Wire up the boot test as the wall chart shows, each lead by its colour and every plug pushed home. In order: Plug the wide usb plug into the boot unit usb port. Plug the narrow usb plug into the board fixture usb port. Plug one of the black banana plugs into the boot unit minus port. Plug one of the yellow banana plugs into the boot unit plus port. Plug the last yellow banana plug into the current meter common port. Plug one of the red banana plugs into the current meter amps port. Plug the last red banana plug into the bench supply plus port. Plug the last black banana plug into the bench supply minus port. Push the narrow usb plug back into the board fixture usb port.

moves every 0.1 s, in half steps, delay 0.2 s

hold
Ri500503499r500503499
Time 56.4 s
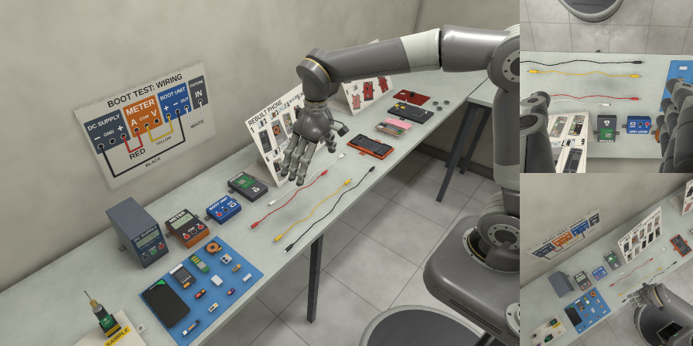C540 R528650445500600500427500432152t500408676i530590678m500590678r470590678e614562400

Ri500513494r500513494
Ri500521490r500521490
Ri500528482r500528482
Ri500521485r500521485
Ri500512490r500512490
hold
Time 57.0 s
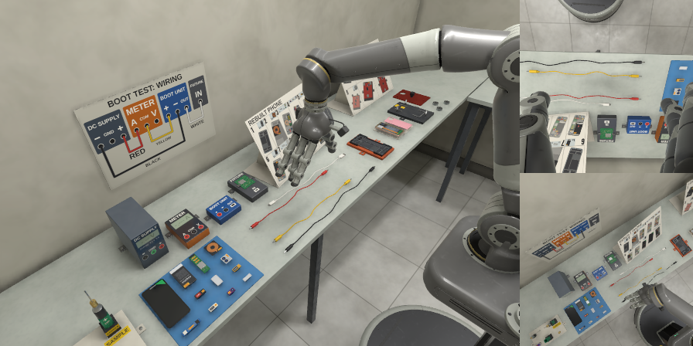C540 R528650445500600500427500432152t500407676i530615665m500590678r470615665e614562400

Ri500508494r500508494
Rt500501500i500507494m500499500r500507494
R500498500t500509500m500491500
R500496500t500512500m500488500
R500496500t500511500m500489500
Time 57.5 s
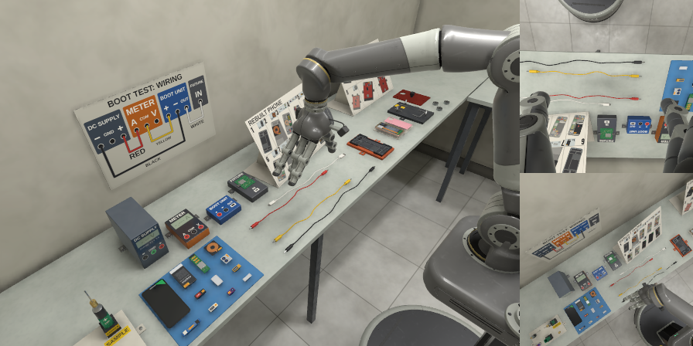C540 R528650445500600500427500432152t500409676i530624658m500588679r470624658e614562400

Rt500509499m500490499
R500498500t500508499m500489499
Rt500507500m500489500
Rt500507500m500488500
Rt500507500m500488500
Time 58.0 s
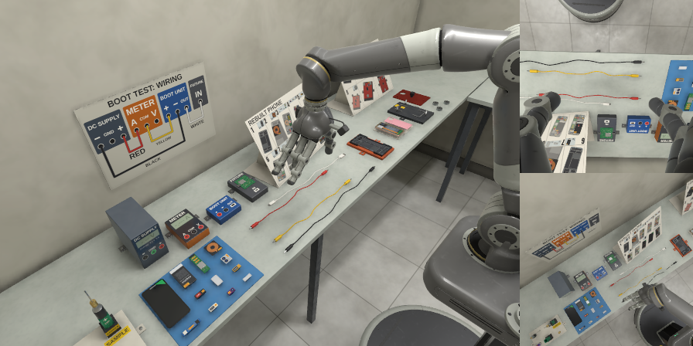C540 R528650445500600500427500432121t500425676i530625657m500569678r470625657e614562400

Rt500507500m500488500 B500500502
Rt500508500m500488500 B500500508
Rt500508500m500488500 B500500517
Rt500509500m500488495 B500500526
R500500498t500510499m500488489 B500500535
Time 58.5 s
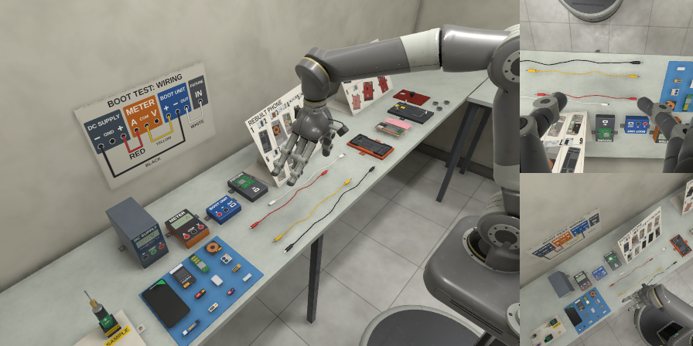C540 R526650442500600500429500430094t500434676i530625657m500551678r470625657e613562399

R500500498t500510499m500487483 B500500543
R498500498t500510500m500489487 B500500550
Rt500510500m500489492 B500500557
Rt500512493m500490497 B500500563
Rt500512489m500493499 B500500569
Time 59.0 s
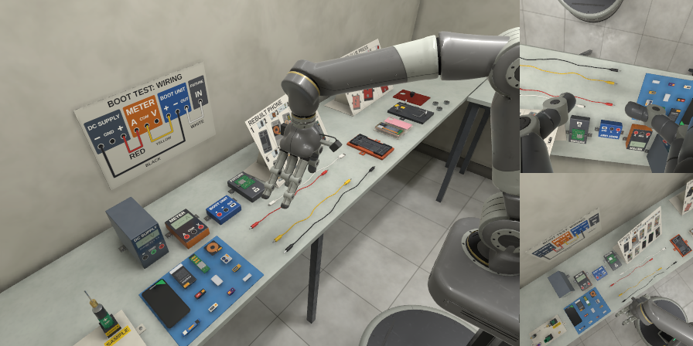C540 R515650419500600500442500418062t500447676i530625657m500532661r470625657e609562392

Rt500512485m500495500 B500500573
R500500498t500512487m500495500 B500500576
Rt500510491 B500500578
Rt500507496 B500500579
Rt500506499 B500500579
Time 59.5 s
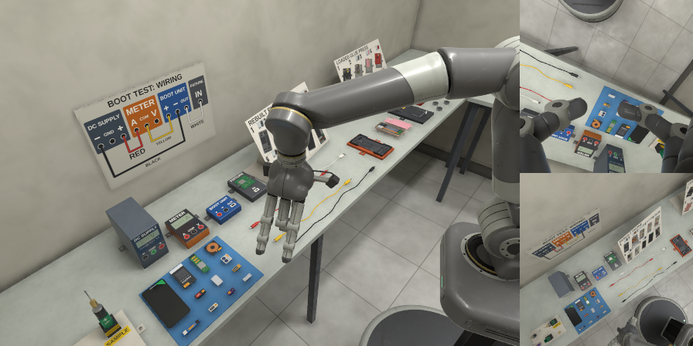C540 R507650379500600500468500405033t500466659i530625657m500523660r470625657e604562380

Rt500505501 B500500578
B500500575
Rt500504499i500499501m500494498r500499501 B500500572
Rt500502500i500499500m500499500r500499500 B500500568
Rt500503499m500495498 B500500563
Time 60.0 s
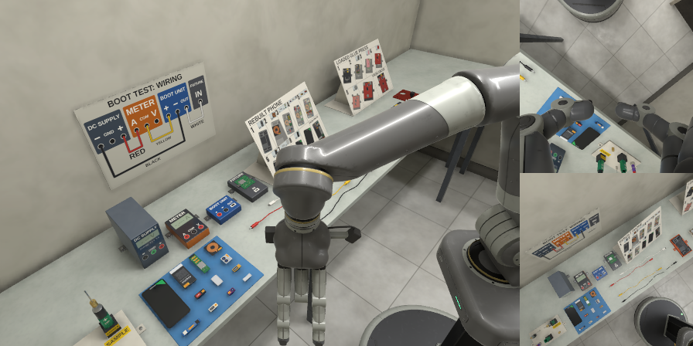C540 R511650337500600500497500400025t500473658i530625657m500521660r470625657e603562367

Rt500508497i500497503m500490495r500497503 B500500557
Rt500503500i500505496m500502501r500505496 B500500550
R500498502t500501501i500505496m500505502r500505496 B500500542
B500500534
R500500502 B500500526
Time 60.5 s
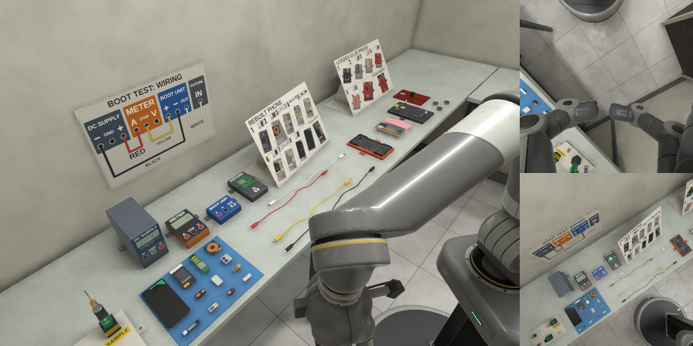C540 R521650309500600500518500402016t500478657i530623658m500517659r470623658e605562358

B500500517
R497500504
B506500501
R500500502 B518500499
B532500499
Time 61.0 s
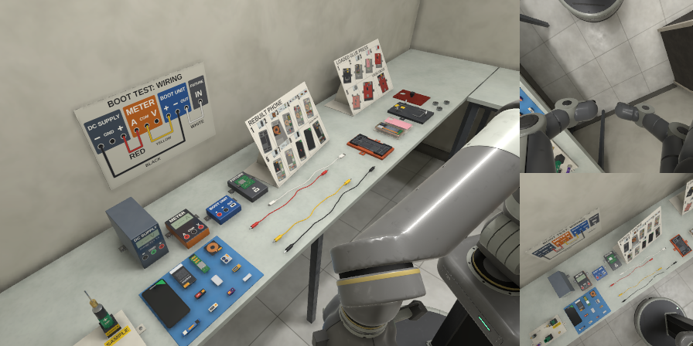C540 R524649303500600500523500403021t500477658i530624657m500521660r470624657e605562355

B543500500
B552500500
B556500500
B557500500
B553500500
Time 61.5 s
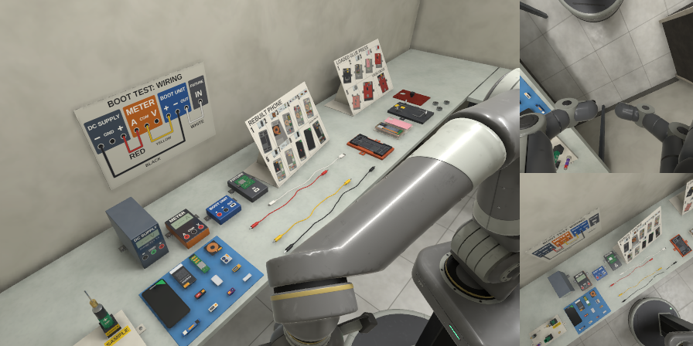C540 R500650297500600500523500403021t500477658i530624657m500521660r470624657e581562350

B545500500
B534500500
B521500500
B508500499
B501500492
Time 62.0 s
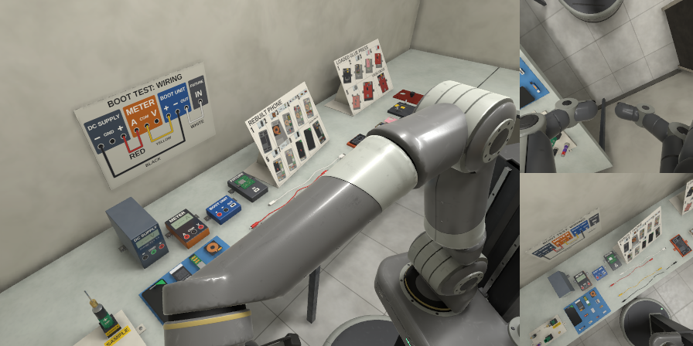C540 R478650292500600500523500403021t500477658i530624657m500521660r470624657e560562345

B499500481
B499500470
R497502504 B500500460
B500500450
B500500442
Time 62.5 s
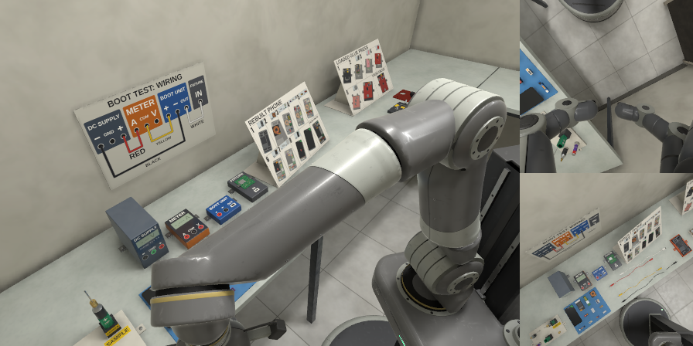C540 R473650303500600500515500401021t500477658i530625657m500521660r470625657e558562348

B500500435
R500498502 B500500430
B500500427
R500500502 B500500424
B500500424
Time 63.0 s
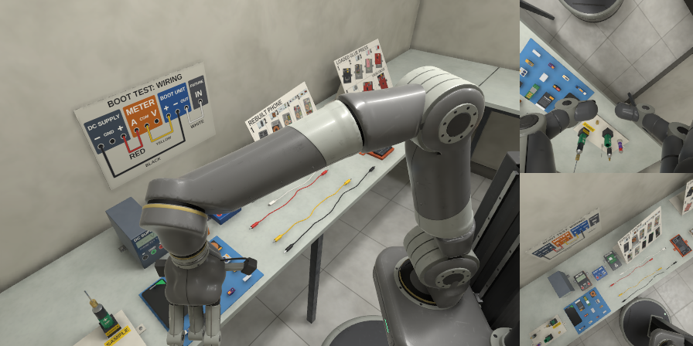C540 R462650338500600500489500401021t500477658i530625657m500521660r470625657e557562360

B500500426
B500500429
B500500435
B500500442
B500500449
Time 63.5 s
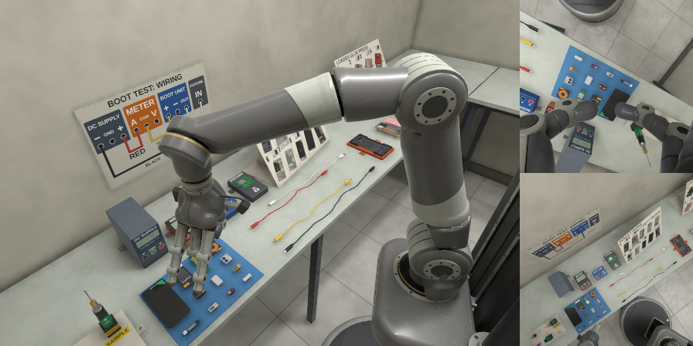C540 R462650377500600500462500408021t500477658i530625657m500521660r470625657e559562372

R500500498 B500500458
B500500468
R498498498 B500500480
R498498498 B500500491
R501500496
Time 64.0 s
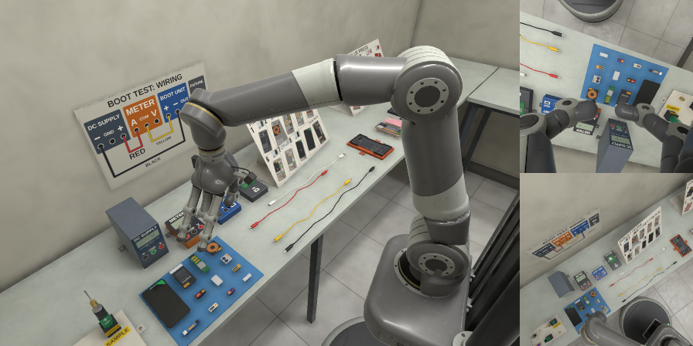C540 R466650398500600500449500414021t500477658i530625657m500521660r470625657e561562378

hold
R500500500
hold
hold
hold
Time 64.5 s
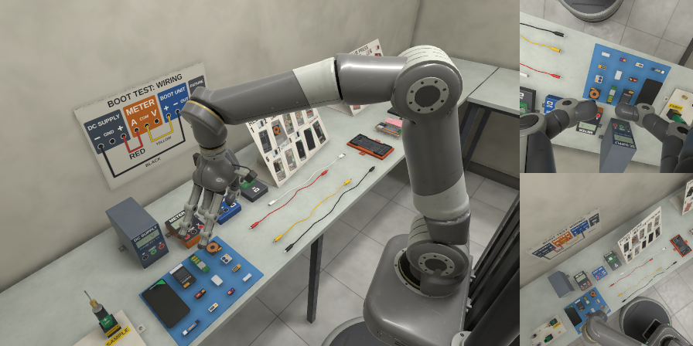C540 R466650398500600500449500414021t500477658i530625657m500521660r470625657e561562378

R505500505
R511502514
R520506524
R530508536500504498500
R542512555503510494500
R555516572505514493500
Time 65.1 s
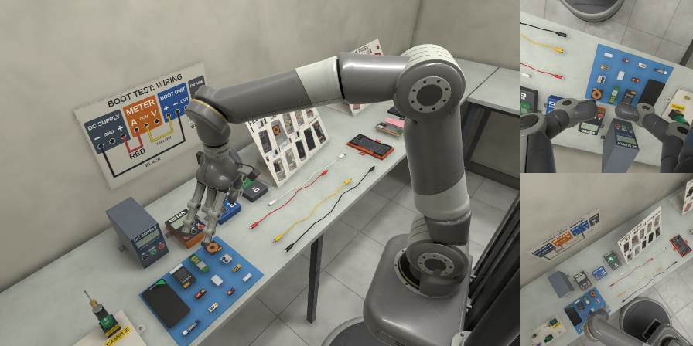C540 R469651401500600500448500414021t500477658i530625657m500521660r470625657e563561378

R567524584510522490500
R574528592513528486500
R573530596515532485500
R573532598518534483500
R575532598519536485500
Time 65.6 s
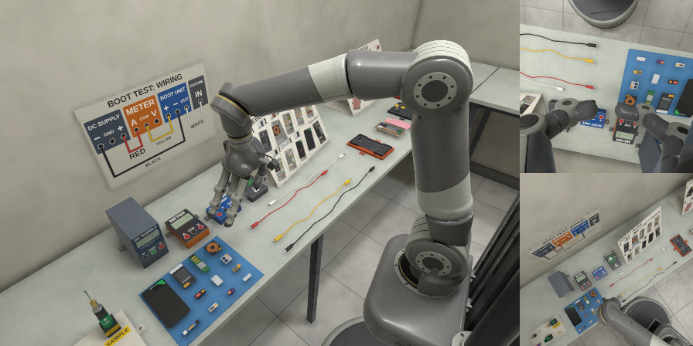C540 R487657424510599507433512427021t500477658i530625657m500521660r470625657e566561380

R573534596521536486500
R573532594523536488500
R573534594524538490500
R573534596526536491500
R575534598526536493500
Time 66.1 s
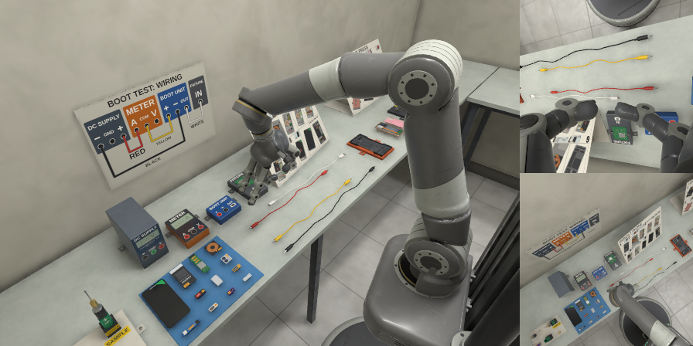C540 R508666451527595518415532459021t500477658i530625657m500521660r470625657e563563386

R575536596525536497500
R575534596525534499500
R575532596524534501500
R573534596524534503500
R575534596524534505500
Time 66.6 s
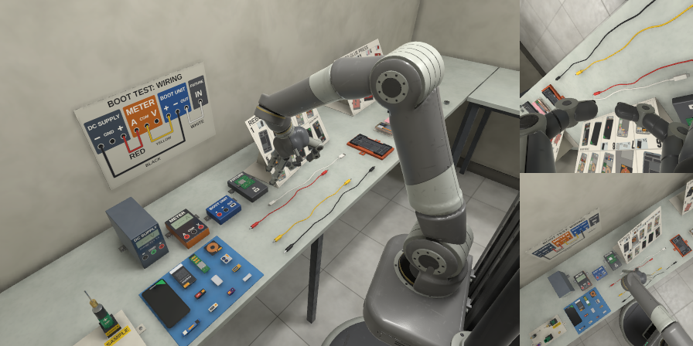C540 R529675478539588527409541499021t500477658i530625657m500521660r470625657e558566395

R577532598521532506500
R577530598518532510500
R577530598516532511500
R577530598515532515500
R577530598513532517500
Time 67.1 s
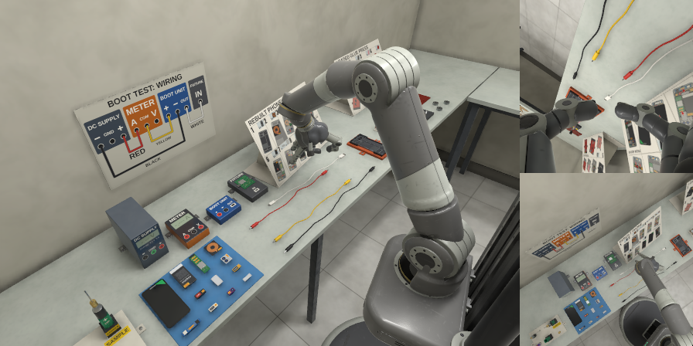C540 R551684505544585529413533536021t500477658i530625657m500521660r470625657e555574410

R581528597509532518500
R579528597506530520500
R577530596504528521500
R572532589500526520500
R558534570499520516500
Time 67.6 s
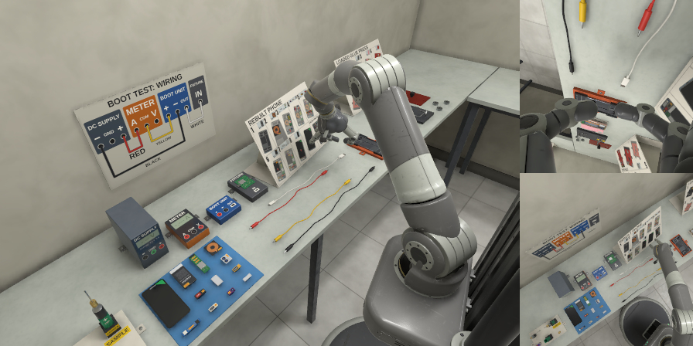C540 R573693532538590523425516564021t500477658i530625657m500521660r470625657e561587432

R538534548500514512500
R517530526
R504526509
R498520502502500502500
R498512500
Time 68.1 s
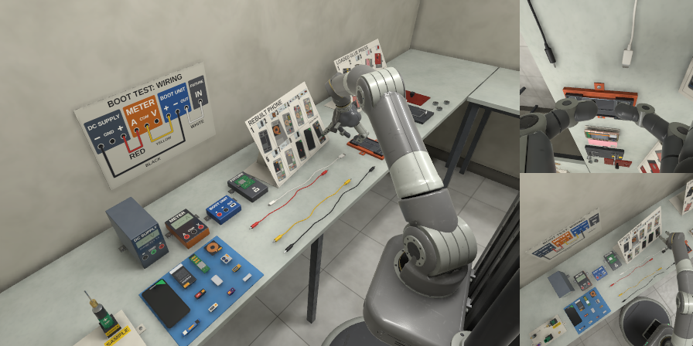C540 R584702545532594516434510574021t500477658i530625657m500521660r470625657e568598444

hold
hold
hold
R505506493t500498500m500502500
R511510484
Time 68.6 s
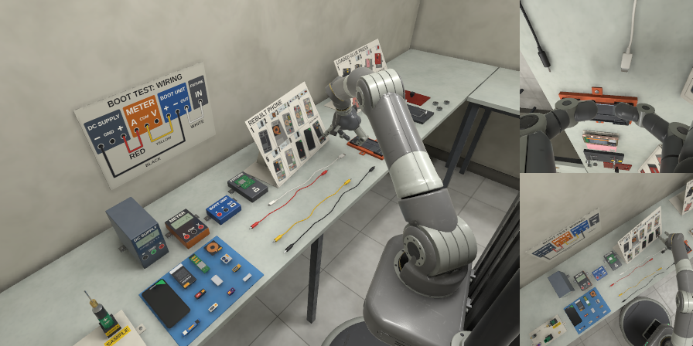C540 R584704545531594516434509574021t500477658i530625657m500521660r470625657e568598444

R522512472
R528512463
R533516455500502500500
R533518454
R531522457500502500500
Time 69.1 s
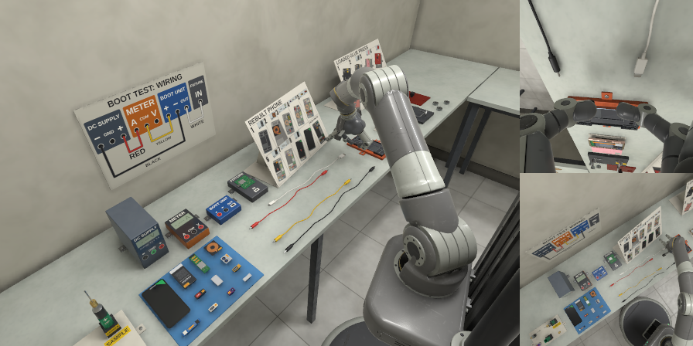C540 R589707538531594517434509574024t500475658i530625657m500523660r470625657e570593440

R527526467
R516532481
R505534493
R498530500
R500524498
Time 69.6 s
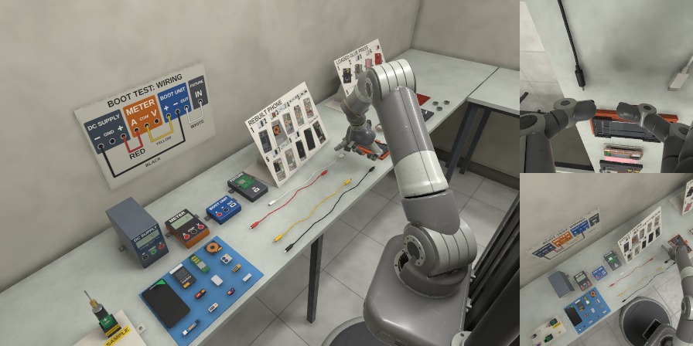C540 R596715530531594517435508575024t500475658i530625657m500523660r470625657e571591439

R508514491
R516504483
R519500477
R519498475
R513488484
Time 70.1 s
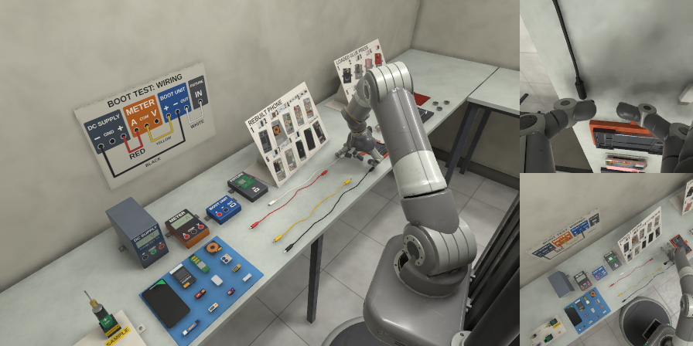C540 R598719527531594516435508575025t500475658i530625657m500523660r470625657e571591439

R505476495500502500500
R491472504499508504500
R477474516498514510500
R464482526499522516500
R459490531499528518500
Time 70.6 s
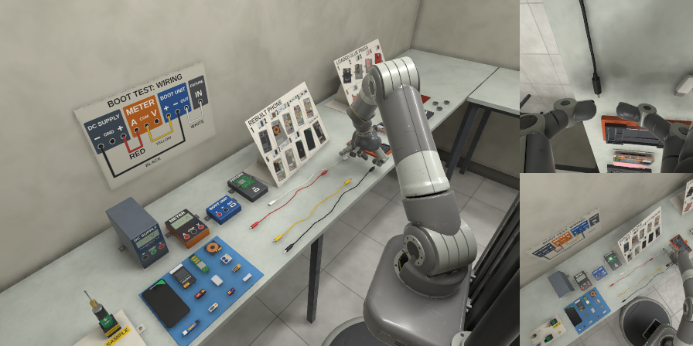C540 R599714525529594515438507578025t500475658i530625657m500523660r470625657e573588437

R455496532498530520500
R453498532498532522500
R455498530500532522500
R455498532500530522500
R458498528498526520500
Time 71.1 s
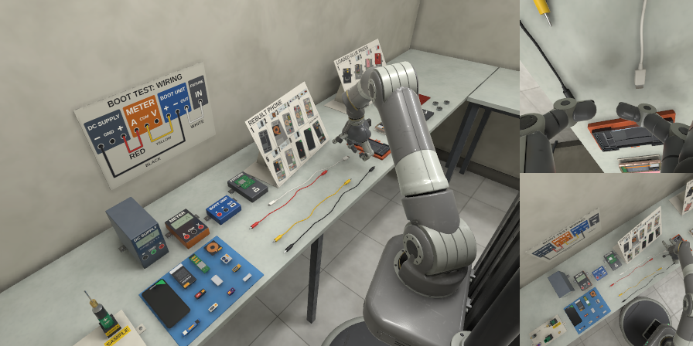C540 R587712533515599507462499592025t500475658i530625657m500523660r470625657e575595443

R465498524499524516500
R474500519502518513500
R481500513500512510500
R491500506501506506500
hold
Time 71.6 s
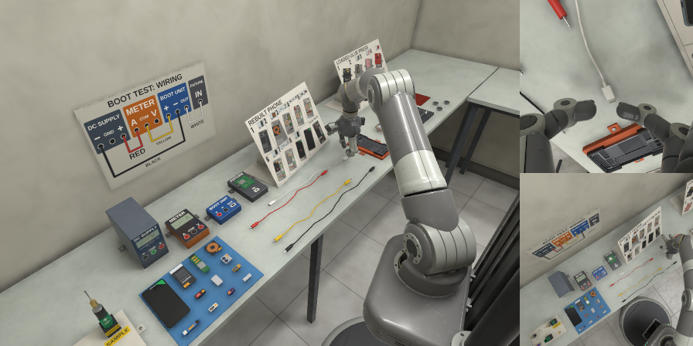C540 R576712540501600505484495599025t500475658i530625657m500523660r470625657e576601448

hold
R500498500500500500500
hold
hold
R501520496500498500500
R503540494500494500500
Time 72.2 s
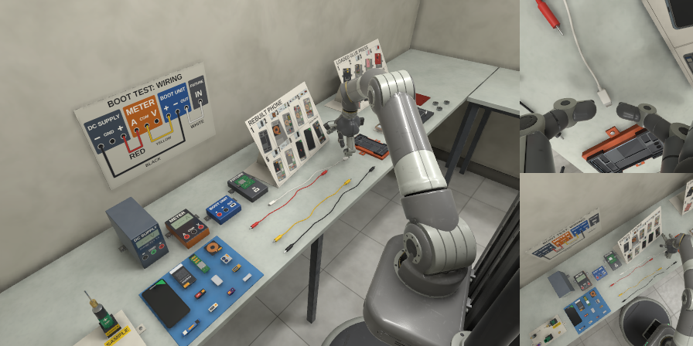C540 R576712541499600505486495599025t500475658i530625657m500523660r470625657e576601448

R503548496e512516512
R503542496500496500500e510516512
R501532496
R498524498
R498516500
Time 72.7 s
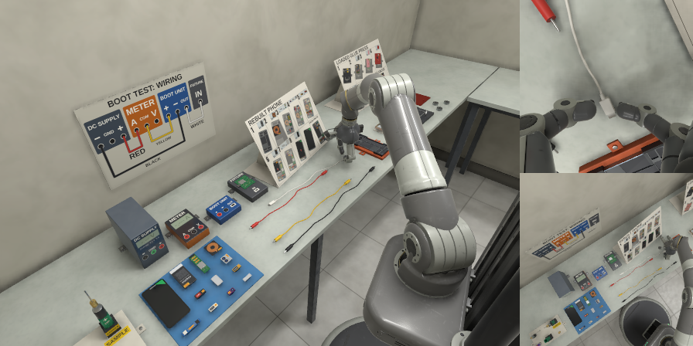C540 R576722540499600505482495598025t500475658i530625657m500523660r470625657e578605450

R500512500
hold
Rt500499501
R500508502t500504501m500495500
hold
hold
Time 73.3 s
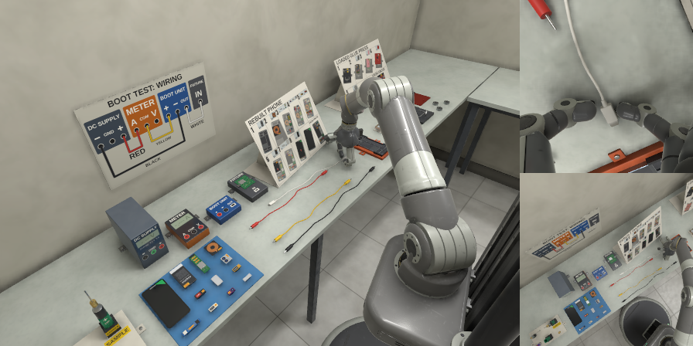C540 R576725539499600505482495598024t500475656i530625657m500523660r470625657e578606451

Rm500495500
Rt500502502m500495500
Rt500497501
Rt500501500i500499501m500496498r500499501
Rt500507496i500496504m500486491r500496503
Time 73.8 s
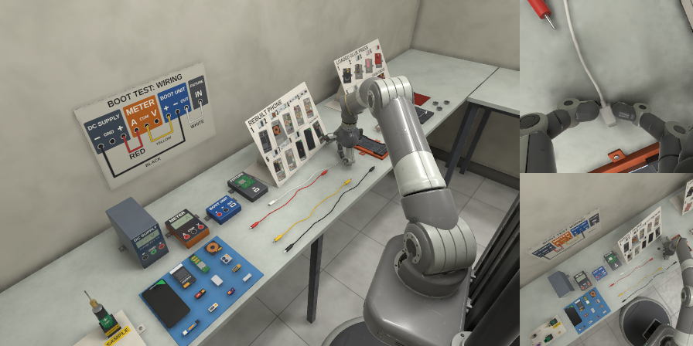C540 R576725540499600505482495598014t500479657i530625657m500516660r470625657e578606451

Rt500514493i500493506m500478485r500493506
Rt500515493i500492507m500477485r500493506
R500502500t500517492i500492506m500476485r500492506
R500496500i500492506r500492506
R500490500i500492506m500476485r500492506
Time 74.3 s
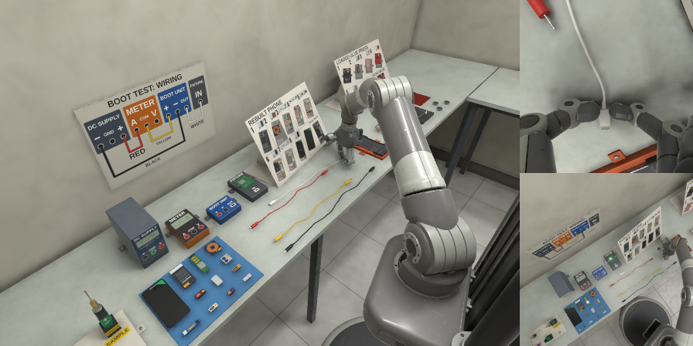C540 R576725540499600505482495598010t500480655i530618663m500513658r470618663e578606451

R500484500t500517491i500492505m500474484r500492505
R500478500i500493505r500492505
R500472500i500497502m500474483
R500468500i500496502r500493504
R500466500i500501499
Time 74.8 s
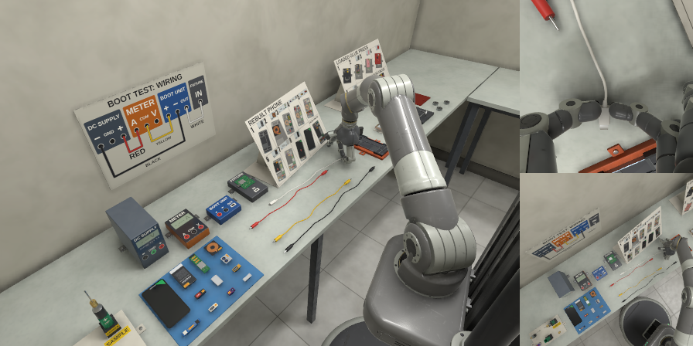C540 R576721540499600505482495598008t500482657i530607671m500513660r470606671e578603449

R500472500
Rt500517489i500506496r500497502
hold
hold
Rr500500499
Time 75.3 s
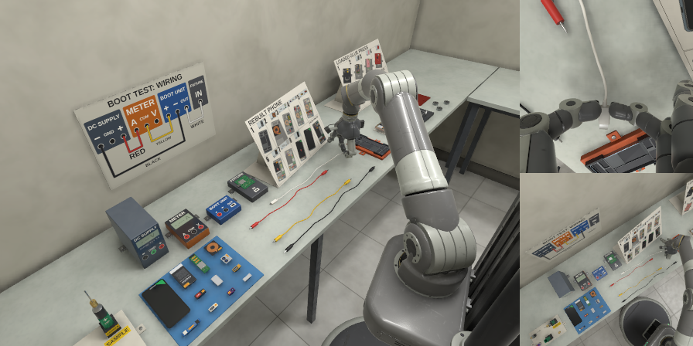C540 R576715540499600505482495598008t500481658i530603674m500513660r470600675e578601448

R500494500
R500482500
R499464496499500504500r500497501
R498442487498500508500
R495428475497502514500
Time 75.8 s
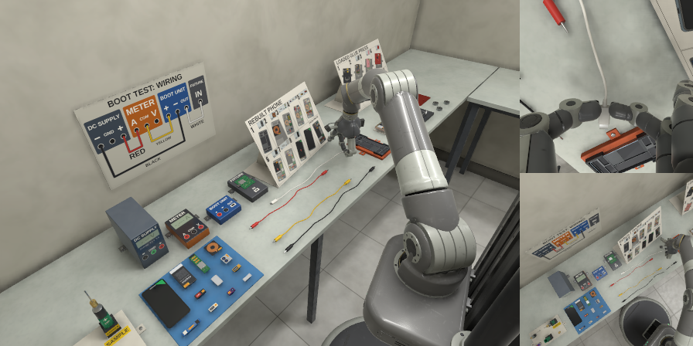C540 R576711539498600505482495598008t500481658i530603674m500513660r470599674e579599447

R488418457496502522500
R483418442494502529500
R480426433495504538500
R478436435494504542500
R477442439494504544500
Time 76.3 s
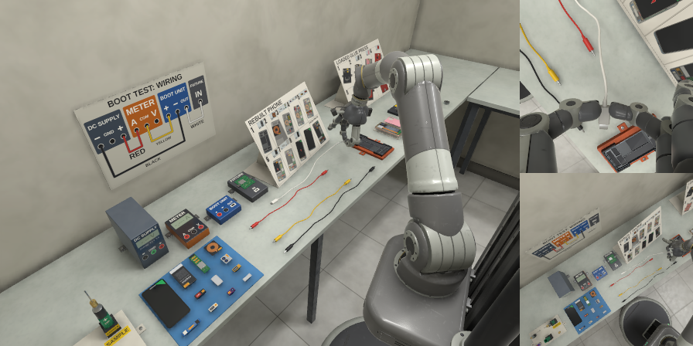C540 R572689527476597503485494599008t500481658i530603674m500513660r470596676e588583434

R475446442494506544500
R474450446492508543500
R474452454492510543500
R475452462490512543500
R474452468486514540500
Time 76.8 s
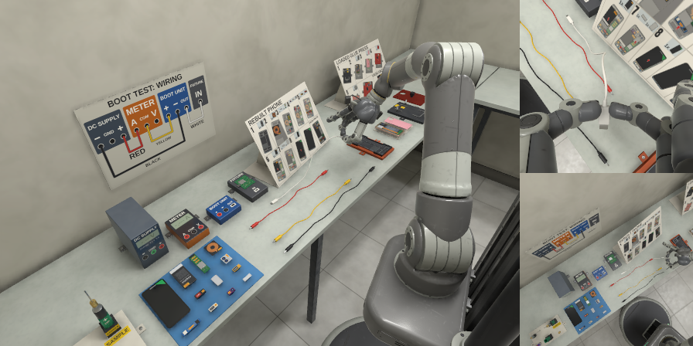C540 R564674511440580501495494600008t500481658i530603674m500513660r470596676e598575422

R472450476486516540500
R473452482485518538500
R474450489483518537500
R473450491481518537500t500517488m500475484r500499501
R475450491479518535500
